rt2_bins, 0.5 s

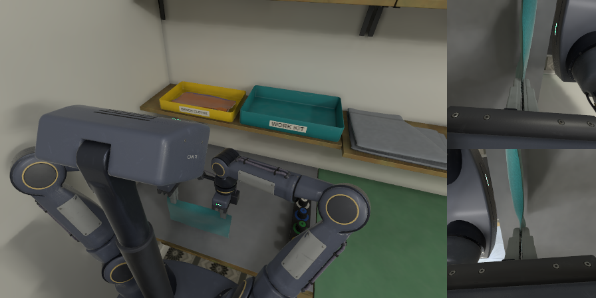R 294 -33 153, -5 0 -100, 100 -1 -5, 2. L 296 157 154, -6 0 -100, -100 1 6, 2. Base. Camera -167 -180 819, 74 24 -62, 32 -95 1

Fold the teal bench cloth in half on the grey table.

0 134 129 122 128 133 129 250 134 128 122 128 133 130 251 128 128 128
